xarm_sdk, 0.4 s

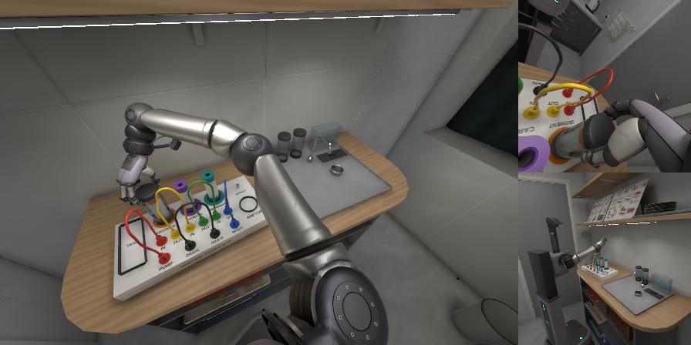R 543 -30 1032, 0 -1 -100, -40 92 -1, 53, tips 12 6 105, 21 71 106, 5 72 105, -8 34 49. Base. Head -43 45. Camera 111 -56 1411, 52 -48 -70, -68 -74 0
arm.set_servo_cartesian([543.2, -30.1, 1031.9, -179.5, -0.3, -156.7])
arm.set_gripper_position(555)
arm.move_thumb(12.3, 6.0, 104.7)
arm.move_index(20.6, 70.5, 105.5)
arm.move_middle(5.3, 71.9, 105.4)
arm.move_ring(-8.1, 34.0, 49.1)
base.move(0.0, 0.0, 0.0)
head.move(-42.5, 44.7)

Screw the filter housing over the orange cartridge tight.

arm.set_servo_cartesian([543.1, -30.5, 1031.0, -179.9, -0.4, -214.0])
arm.set_gripper_position(388)
arm.move_thumb(14.0, 22.9, 102.7)
arm.move_index(19.6, 61.1, 104.4)
arm.move_middle(5.3, 62.5, 103.4)
arm.move_ring(-8.1, 35.0, 48.1)
